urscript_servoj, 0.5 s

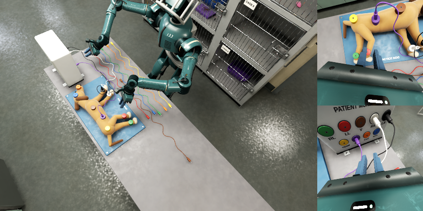R joints 104 36 -123 88 -133 60 -105, 658 -278 126, 70 -31 -64, -17 -95 28, 20. L joints 100 48 -98 86 -107 69 28, 625 292 181, 51 8 -86, -19 -96 -20, 20. Torso joints 404. Base. Camera 766 856 1266, -29 -36 -89, -85 52 7
servoj([1.8223, 0.6315, -2.1423, 1.5360, -2.3129, 1.0518, -1.8246]) # right
rq_move(209) # right
servoj([1.7482, 0.8327, -1.7049, 1.5031, -1.8618, 1.2130, 0.4843]) # left
rq_move(209) # left
set_torso([0.404])
set_base([0.000, 0.000, 0.0000])

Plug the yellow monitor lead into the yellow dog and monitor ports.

servoj([1.8961, 0.7691, -2.1599, 1.8250, -2.3046, 1.4045, -1.4392]) # right
servoj([1.8917, 1.0025, -1.7950, 1.8151, -1.7180, 1.5550, 0.1881]) # left
set_torso([0.402])
set_base([0.000, 0.000, 0.0002])
